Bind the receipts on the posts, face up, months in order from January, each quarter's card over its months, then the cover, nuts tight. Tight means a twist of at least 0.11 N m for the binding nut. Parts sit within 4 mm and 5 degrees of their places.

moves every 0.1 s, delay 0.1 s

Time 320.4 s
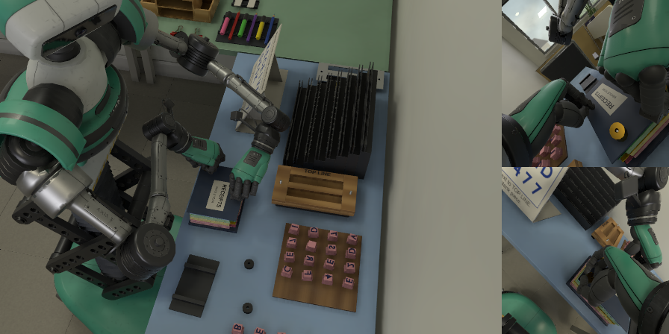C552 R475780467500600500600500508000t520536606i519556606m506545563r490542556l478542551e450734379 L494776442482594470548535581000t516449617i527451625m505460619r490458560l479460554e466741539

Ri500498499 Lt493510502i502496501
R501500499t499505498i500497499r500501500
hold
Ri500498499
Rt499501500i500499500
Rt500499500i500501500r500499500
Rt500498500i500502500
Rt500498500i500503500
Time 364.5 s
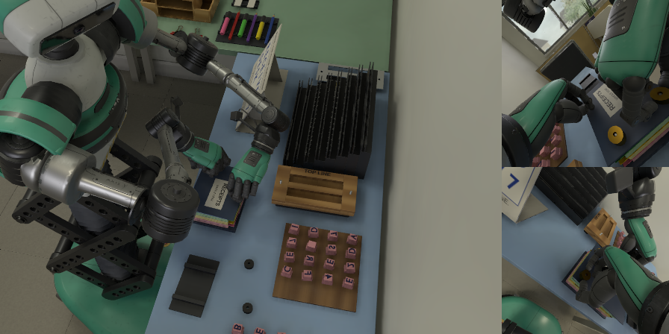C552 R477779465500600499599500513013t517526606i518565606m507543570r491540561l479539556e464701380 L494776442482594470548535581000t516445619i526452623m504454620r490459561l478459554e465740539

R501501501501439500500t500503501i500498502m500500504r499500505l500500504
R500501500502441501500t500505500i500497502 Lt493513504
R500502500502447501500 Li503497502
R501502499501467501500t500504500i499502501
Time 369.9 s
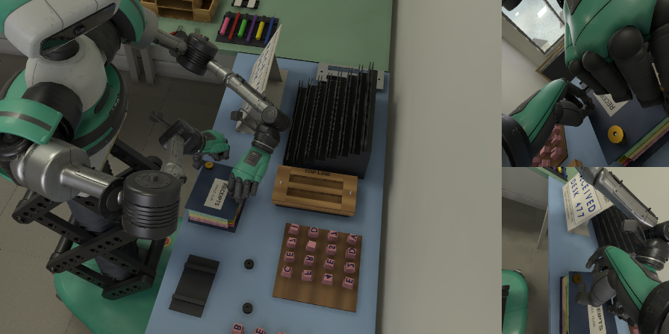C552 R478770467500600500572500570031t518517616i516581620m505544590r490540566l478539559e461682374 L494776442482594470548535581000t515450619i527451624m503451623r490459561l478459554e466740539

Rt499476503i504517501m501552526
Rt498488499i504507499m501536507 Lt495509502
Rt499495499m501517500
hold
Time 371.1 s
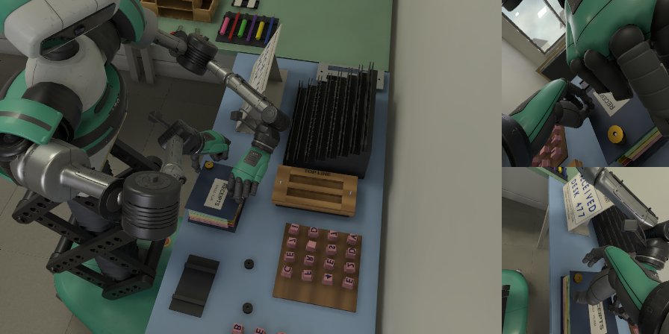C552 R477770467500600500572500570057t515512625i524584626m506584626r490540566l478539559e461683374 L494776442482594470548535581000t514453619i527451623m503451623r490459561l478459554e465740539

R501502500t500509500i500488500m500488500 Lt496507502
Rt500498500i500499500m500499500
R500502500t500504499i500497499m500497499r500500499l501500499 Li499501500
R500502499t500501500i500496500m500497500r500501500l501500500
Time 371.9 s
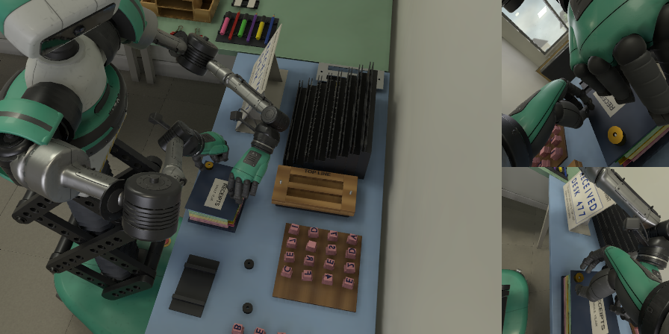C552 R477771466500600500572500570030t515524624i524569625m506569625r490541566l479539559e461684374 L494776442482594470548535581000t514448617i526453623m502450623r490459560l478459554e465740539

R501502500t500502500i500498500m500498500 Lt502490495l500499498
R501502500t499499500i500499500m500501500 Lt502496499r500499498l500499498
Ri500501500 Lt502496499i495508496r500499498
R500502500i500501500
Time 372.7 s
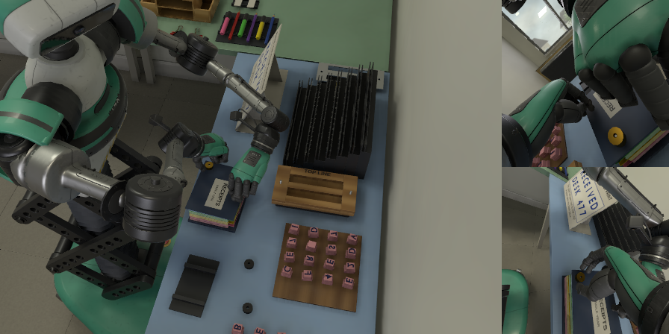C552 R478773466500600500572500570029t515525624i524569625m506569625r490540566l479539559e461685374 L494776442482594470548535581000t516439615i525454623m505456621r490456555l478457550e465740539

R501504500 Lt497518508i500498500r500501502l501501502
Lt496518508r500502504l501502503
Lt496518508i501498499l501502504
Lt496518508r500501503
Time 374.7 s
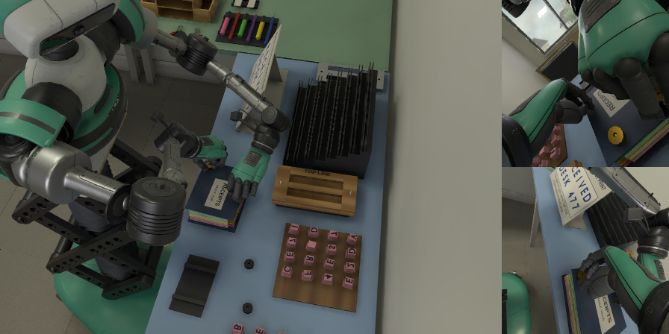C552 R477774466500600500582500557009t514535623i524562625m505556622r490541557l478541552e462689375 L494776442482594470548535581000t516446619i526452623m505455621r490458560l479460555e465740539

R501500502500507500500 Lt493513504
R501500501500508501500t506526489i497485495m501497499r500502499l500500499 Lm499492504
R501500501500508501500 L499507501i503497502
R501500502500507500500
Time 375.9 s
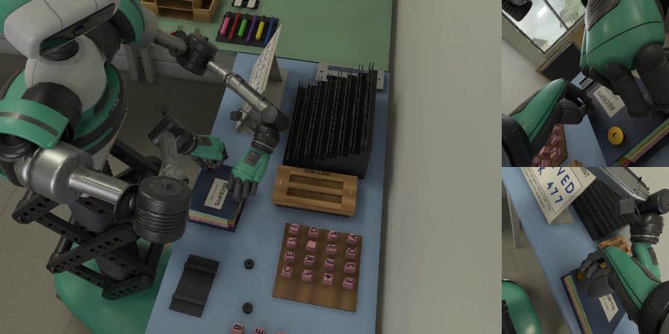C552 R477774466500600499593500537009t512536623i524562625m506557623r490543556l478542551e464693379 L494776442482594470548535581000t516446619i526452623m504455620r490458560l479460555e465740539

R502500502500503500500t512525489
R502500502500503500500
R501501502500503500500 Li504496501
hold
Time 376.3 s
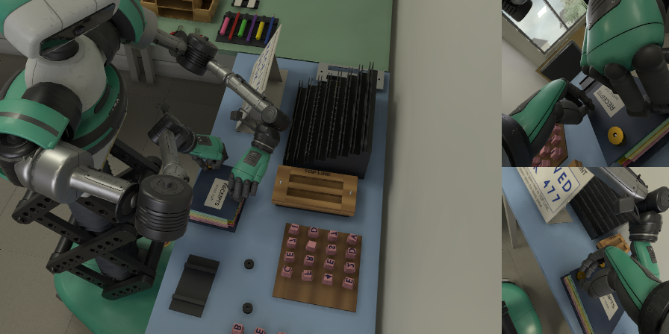C552 R477774466500600499594500533009t512535623i524562625m506557623r490543556l478542551e464693380 L494776442482594470548535581000t516446619i526452624m504455620r490458560l479460555e465740539

R501500501501502500500 L499507500
R501500501501503500500t513526488i497483493 Lm499491505
R502501502500503500500 L499507500
R501500500500500500500
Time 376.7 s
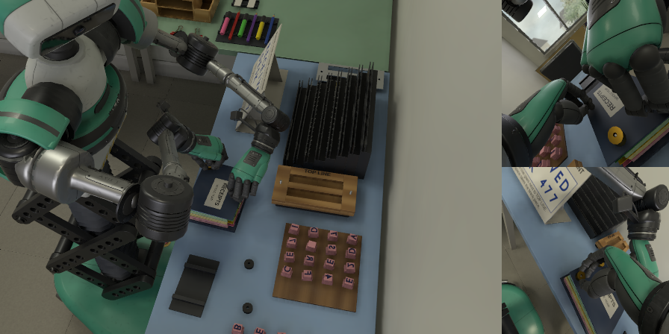C552 R477774466500600499595500530009t512535623i524562625m506557623r490543556l478542551e464694380 L494776442482594470548535581000t516446619i527452623m504455620r490458560l479460555e465740539

hold
hold
Rt504522491i497483495m499492497
hold
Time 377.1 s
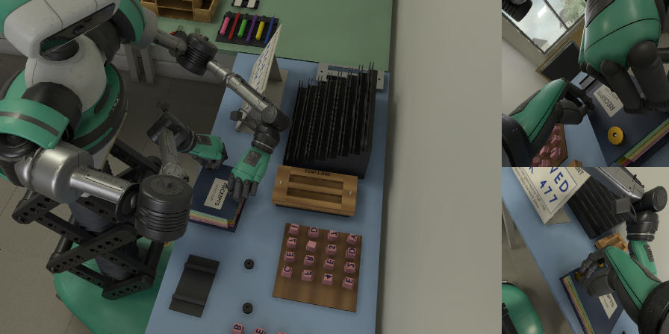C552 R477773466500600500595500531002t515540621i523561625m506555622r490543556l478542551e464693380 L494776442482594470548535581000t516447619i527452623m504455621r490458560l479460555e465740539

R501500500500500500500 Lt493512504m498491505
Lt493512503
hold
hold
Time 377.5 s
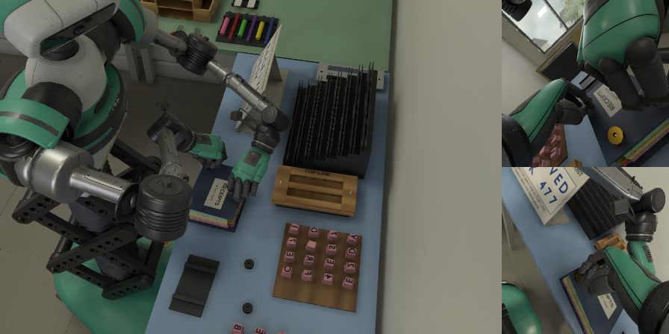C552 R478773466501600500595499531000t512541622i522557625m505551621r490543556l478542551e464693379 L494776442482594470548535581000t515448619i527452623m504454621r490458560l479460555e465740539

hold
R501500500500500500500
Lt494510503m499494503
hold
Lt494510503
R501500500
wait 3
Ri499488495 Li503497501
Rt505512495i499493497m500502500r500499502l500499501 Lm499494503
Rt503497500i500503499m501511502r500499504l501498505
Rt502485503i500510501m501516504r500497507l501498508
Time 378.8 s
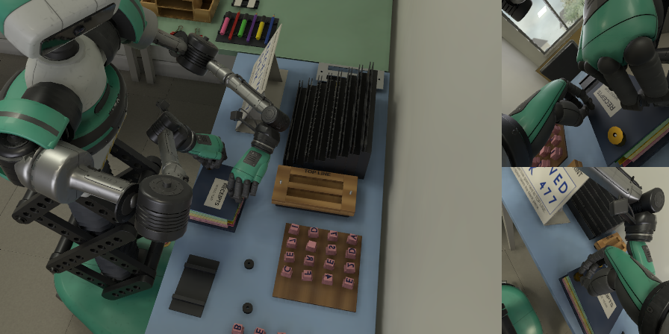C552 R478772466501600500595499531000t513541622i523558625m505553621r490542557l478541551e464693379 L494776442482594470548535581000t515450619i527452623m503452623r490458560l479460555e465740539

Rt502483503i501511501m501514504r500498507
Rt501485502r500499505 Li503498501
Rt500494500l500500502 L499507500
Rt500499500r500500502
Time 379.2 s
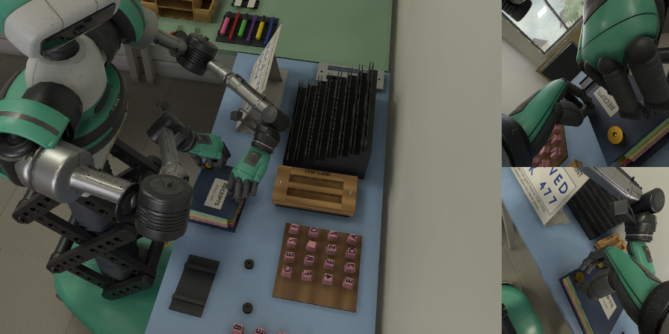C552 R478772466501600500595499531029t515524624i524568625m506568626r490540565l479539559e464693379 L494776442482594470548535581000t515450619i527452623m503452623r490458560l479460555e465740539

R500501500t500501500r500500501 Lt495510503
R499505501
R499509502500500501500t500501500 Li502498501
R500508502
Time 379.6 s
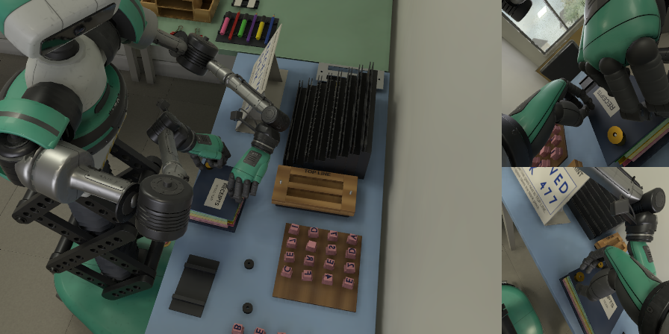C552 R477774466501600500595499531029t515524624i524569625m506568626r490540566l478539560e464694380 L494776442482594470548535581000t515450619i527452623m503452623r490458560l479460555e465740539

hold
hold
R499503501t500502500i500499500m500499500
R499503502t500506499m500498499
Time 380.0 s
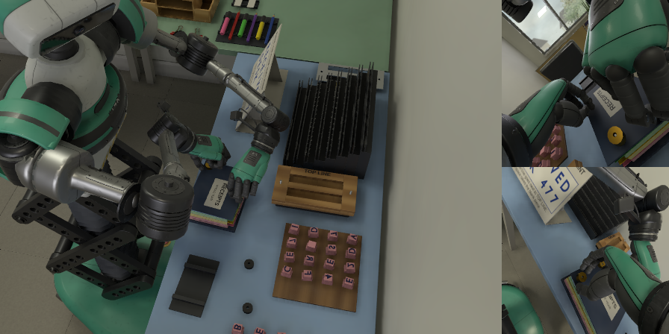C552 R477774467501600500595499531028t515525624i523568625m506567625r490540566l478539560e464694381 L494776442482594470548535581000t515451619i527452623m503452623r490458560l479460555e465740539

R499503502t502515496i499494499m500493498r500500497l501500498
Rt503524492i499490497m500489496l501500497 Lt495509502m498494503
R500503500500500501500t503524492i499489497m500490496r500500497
R501503500500501501500m499492497r500500497l501500497
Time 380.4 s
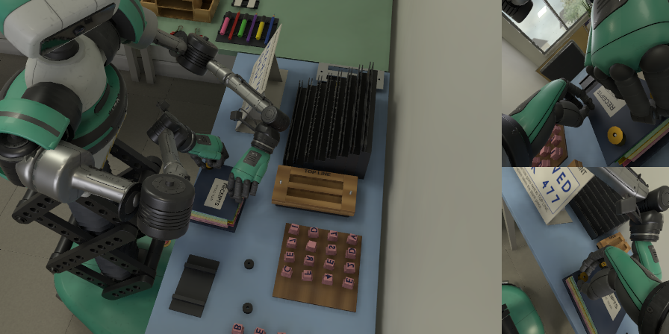C552 R477775467500600500595500531013t515533623i523561623m506562623r490540563l479539557e465695381 L494776442482594470548535581000t514451619i527452623m503452623r490458560l479460555e465740539

R502502500500503500500m499490496r500500497 Li502498501
R502502500500506500500t503522492i499494499m499489496r500500497l500500498
R502502500500507500500r500500497l500500498
R502502500500508500500l500500498 Li501499500m499494503
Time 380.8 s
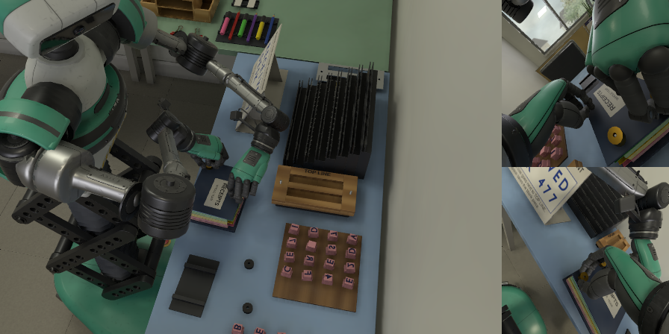C552 R477775467500600500597500525013t514533623i523560624m505562624r490540559l479539554e465696382 L494776442482594470548535581000t513455620i527452624m502450624r490458560l479460555e465740539

R502502500500508500500 Lt498500501i500501500m500499501
R502503500500508500500t504523491r500501498l500501498 Lt501488496i498506498m500505498
R502503500500508500500 Lt503478490i496511496m501510495r500500498l500500499
R502502499500508500500 Lm502510495r500499497l500500498
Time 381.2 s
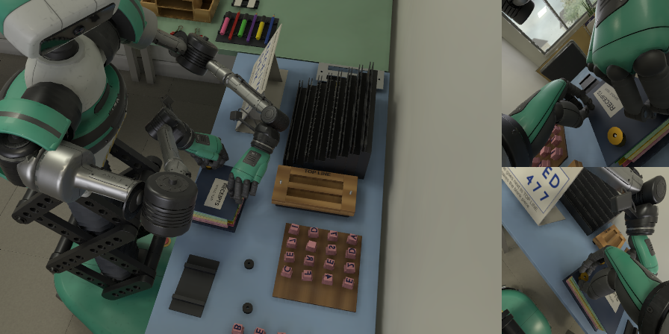C552 R477775468500600500599500515013t513533623i522559624m505562624r490541557l479540552e466698385 L494776442482594470548535581000t514447618i526454623m502451623r490458560l479460555e465740539

R502502499500506500500t506523491m500488495r499501499l500501499 Lt502486493i496509496
R502502500499504500500 Lt502494497i496508496r500499498l500499498
R502502500499503500500 Lt502496498r500499498l500499498
R502502500500503500500t506522492r500502500l500501500 Lt502495498
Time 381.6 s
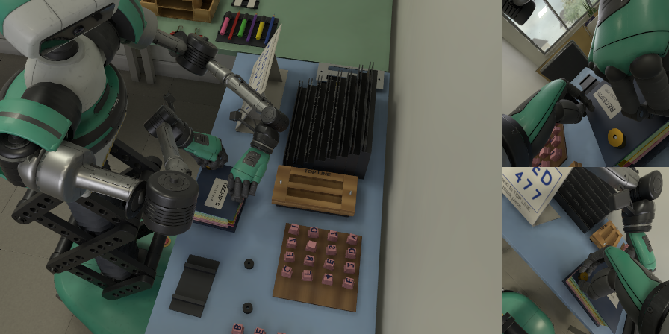C552 R477775467500600500600500508012t513533623i523559624m505562624r490541556l478541551e466699386 L493776442482594470548535581000t515438614i525455623m504457620r490457557l478459552e465740539

R502502500500503501500 Lt503495498
R502502500500503501500 Lt502498499i496506497m501501499r500499498l500499499
R502502500500505500500 Lt501505504i497502499m501498502l500499498
R502502500500507500500 Lt500512507i499499501m502494504r499499498
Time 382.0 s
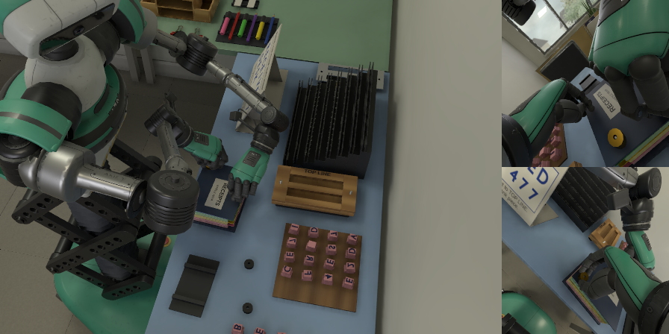C552 R477775468500600500600500504012t513533623i523559624m505562624r490543556l478542551e466699387 L493776442482594470548535581000t515439615i524455623m504457620r490456555l478458550e465740539

R502502500500507500500t507522492r500500499 Lt498518509i500496501m501492504
R502502500500508500500 Li501497500r500501502l501501502
R502502500499508500500 Lr500502504l501501503
R502502500499508501500 Lt496517508i501498500m500492504r500502504l501502504
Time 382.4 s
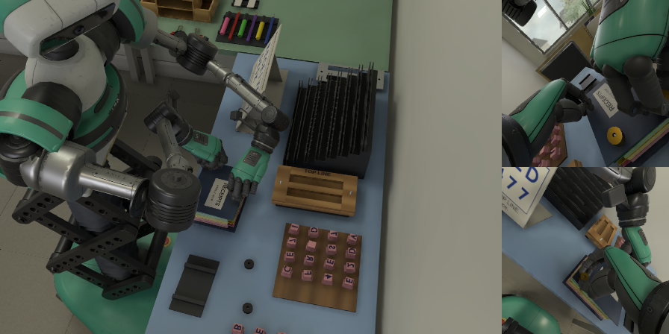C552 R477775468500600500600500494012t512533623i523559624m505562624r490543556l478542551e467701389 L494776442482594470548535581000t517440617i525452623m505456621r490457556l478458551e465740539

R502502499500506501500t508523491m500487494 Li501498500r500501503
R502502499500504500500 Lt496518508
R502502499500503500500 L500508500t495517506i501498500m500492503r500500501l501500501
R502502499500503500500 Li502498500r500500501
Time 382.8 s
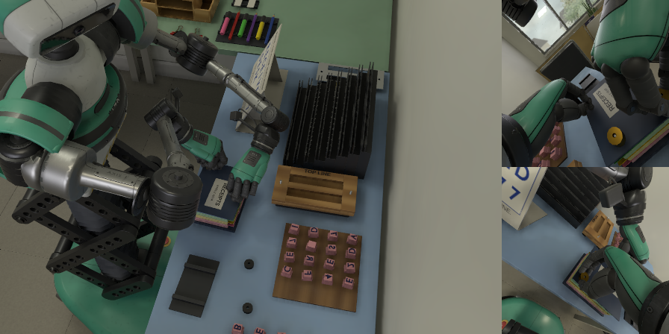C552 R477775468500600500599500488012t513533623i523559623m505562624r490543556l478542551e467702391 L494776442482594470548535581000t516442620i525452622m505455621r490458559l478460554e465740539

R502502499500503500500 Li502498501
R502502499500503500500 L500507501
R502502499500504501500t509523491
Lt494515505
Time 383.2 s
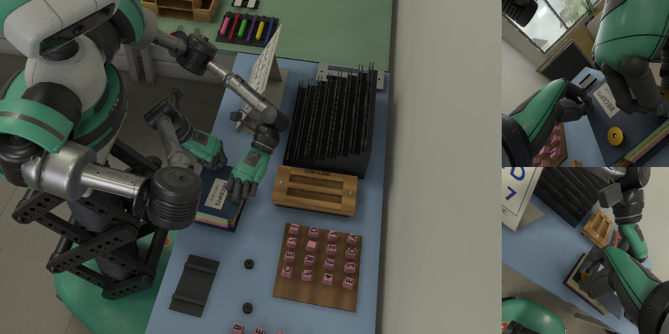C552 R477775468500600501599500484012t513533623i523559623m505562624r490543556l478542551e467703391 L494776442482594470548535581000t516443620i526452622m505455620r490458560l479460554e465740539

R502502499499503500500 Li502498501
R502502499499503500500 Lm499493504
R502502499500504500500
Lt494514504
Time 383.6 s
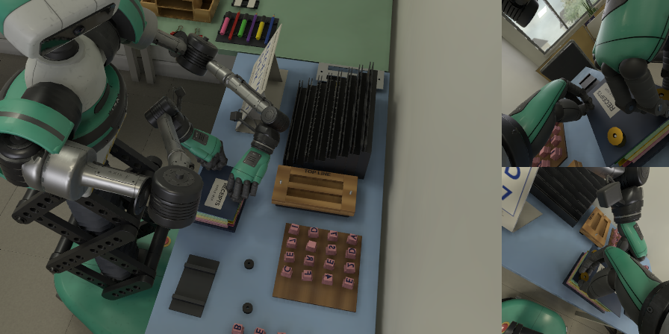C552 R477775468500600500598500481012t513533623i523558623m505562624r490543556l478542551e467703392 L494776442482594470548535581000t516444620i526452622m505454620r490458560l479460554e465740539

R502502499500502500500
R501500500500500500500
Rt509523491i499497499 Lt494513504
Li502498502
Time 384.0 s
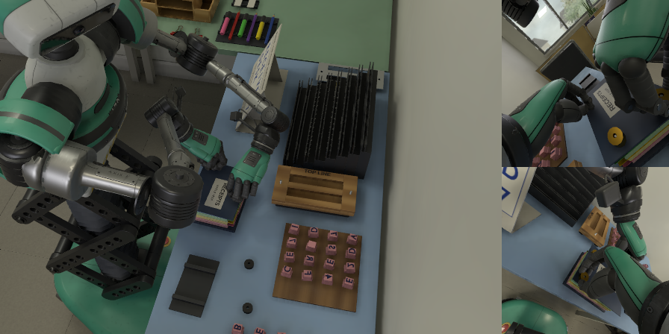C552 R477775468500600500598500481012t514533623i523559624m505562624r490543556l478542551e467703392 L494776442482594470548535581000t516445620i526452622m504455620r490458560l479460554e465740539

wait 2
Rt506515495i499497499m500491496 Li503497501
Rt501504499i500499500m500498499 Lt493513504
Rt500499500i500501500m500501500
Rt500499500i500502500m500501500 L499508501
Rt501499500i500503500m500502500
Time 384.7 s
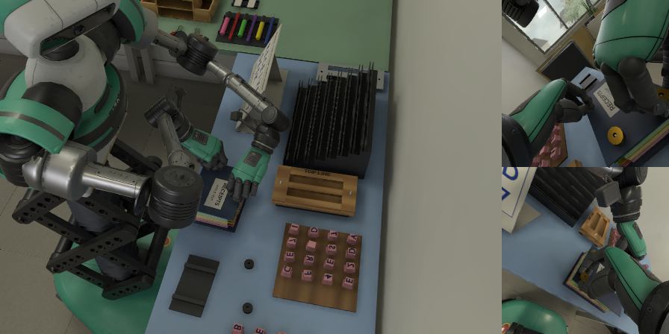C552 R477775468500600500598500481016t513531624i523560624m505563624r490543556l478542551e467703392 L494776442482594470548535581000t516445620i527451623m504455620r490458560l479460554e465740539

Rt501499500i500503500m500503500
Rt501494500i500507501m500506501r500499502l500499501
Rt502493500i500510501m501508501r500497503l501498505
Rt501495501i500511502m501508502r500498506l500499503
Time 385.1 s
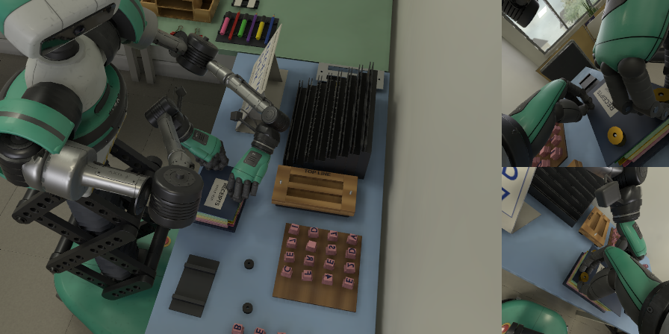C552 R477775468500600500598500481026t514526624i523566624m505568624r490541558l478541553e467703392 L494776442482594470548535581000t516445620i527451623m504455620r490458560l479460554e465740539

Ri501509502m501507502r500499504l501498503
Ri501507501m501505501l501498503 Lt493513503
Ri501506501r500500502
Rr500500502 L500503502
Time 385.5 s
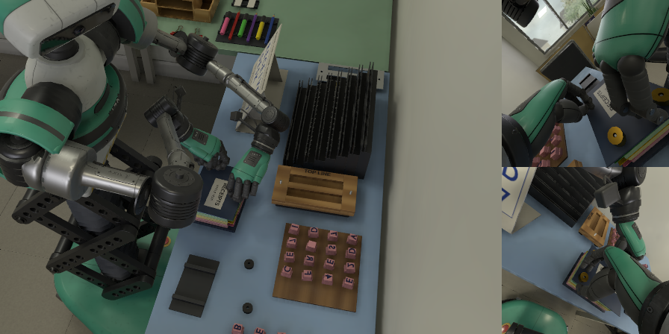C552 R477774468500600500598500481035t515524625i524573625m507574625r490540562l479538557e467703392 L494776442482594470548535581000t516446619i527451623m505455620r490458560l479460554e465740539

Rr500500502l500500502 L501490505m499492505
R501499500500499501500i500502501m500500501r500500502 L505474510
R500491500500497501500r500500502 L511460519
R499482500500494500500m500499500r500500502l500501501 L516457528t493513504i502501500m499491505l500500501
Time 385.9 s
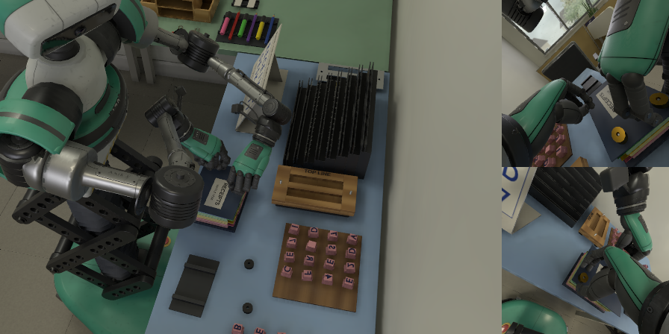C552 R477773468500600501598500482036t515524625i524575626m507574626r490540565l479538559e467702392 L496767446482594470548535581000t516447620i528450623m504456620r490458560l479460554e467738542

R497473499500492500500i500495500m500496500 L519458533t493519505i503493502m499485505r500500502l500500502
R493467499500492500500t500495500i500499499m500501499 L519459534t492528505i504484502m498477505r500500503
R485460499500494500500t500493500i500503499m500504500 L520460534t493531504i502479501m498477504r500499503l500500502
R477456498499496500500 L519464532t498519501i499484500m500484501r500500502
